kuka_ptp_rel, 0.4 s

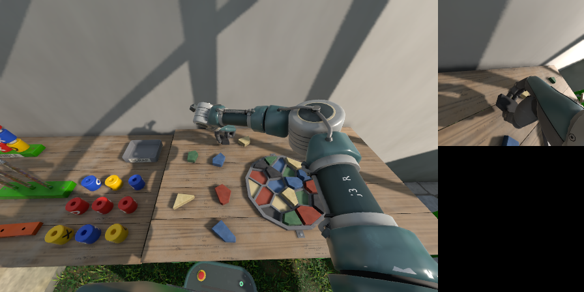R joints 92 1 -109 71 63 -87 114, 626 66 51, 0 -1 -100, 77 -64 1, 26, tips 15 26 124, 23 66 125, 6 68 125, -10 40 61, -21 39 55. Torso joints 610. Base. Camera 133 12 550, 66 10 -74, 15 -99 0

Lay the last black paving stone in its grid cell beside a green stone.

PTP_REL {A1 4.98, A2 13.76, A3 -1.17, A4 22.23, A5 -5.25, A6 10.36, A7 -11.67}
GRIP(11.3)
SET_thumb({thumb_x -0.9, thumb_y -0.5, thumb_z 0.2})
SET_index({index_x 0.5, index_y 1.2, index_z 0.8})
SET_ring({ring_x 0.2, ring_y 1.0, ring_z -2.2})
SET_little({little_x -0.9, little_y 0.6, little_z -2.1})
